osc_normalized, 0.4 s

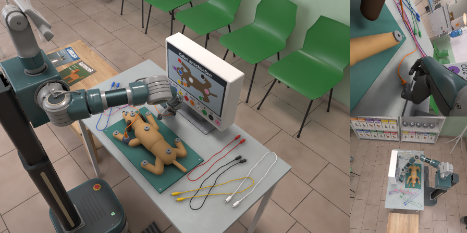R 594 -54 16, 35 4 -93, -12 99 -1, 12, tips 18 28 106, 18 67 107, 7 43 74, -10 40 66, -22 39 60. Base. Camera -40 -985 1209, 39 55 -74, 82 -58 0

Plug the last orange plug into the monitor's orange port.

[-0.014, 0.001, 0.017, 0.009, 0.114, -0.444, 0.74, 0.000, 0.000, 0.000, 0.000, 0.000, 0.000, 0.000, 0.000, 0.000, 0.000, 0.000, 0.000, 0.000, 0.000, 0.000, 0.000, 0.000, 0.000]
